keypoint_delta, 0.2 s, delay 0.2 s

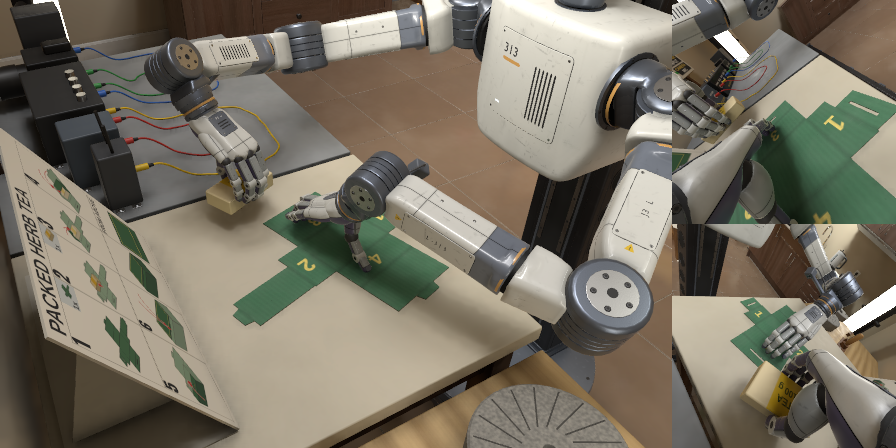R -161 595 844, 0 100 0, 83 0 -56, 53, tips 16 13 124, 21 81 125, 4 81 125, -13 81 121, -28 79 109. L 6 665 764, -2 100 1, 61 1 -79, 96, tips 10 35 106, 21 -130 107, 5 -131 108, -13 -131 105, -31 -124 85. Base. Camera 1462, 0 63 78, 100 -1 0

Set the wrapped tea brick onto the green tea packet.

R500480499512499493487499509t500515498i500493499m500496500r500498501l500499500 L491507491530498527476501468t508498502i500500500m497507504r500500500l500500499 B500500500
